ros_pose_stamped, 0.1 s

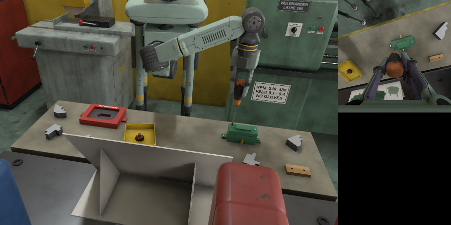R 615 274 1128, 0 0 -100, 43 90 0, 31. Base. Camera 1521 4 1594, -84 2 -54, 0 100 3
pose: {position: {x: 0.6147, y: 0.2740, z: 1.1278}, orientation: {x: 0.221, y: 0.975, z: -0.001, w: 0.001}}
gripper: {position: 0.0310}
base: {forward: 0.0000, left: 0.0000, turn_left: 0.000}

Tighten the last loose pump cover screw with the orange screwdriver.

pose: {position: {x: 0.6136, y: 0.2759, z: 1.1282}, orientation: {x: -0.042, y: 0.999, z: -0.001, w: 0.001}}
gripper: {position: 0.0218}
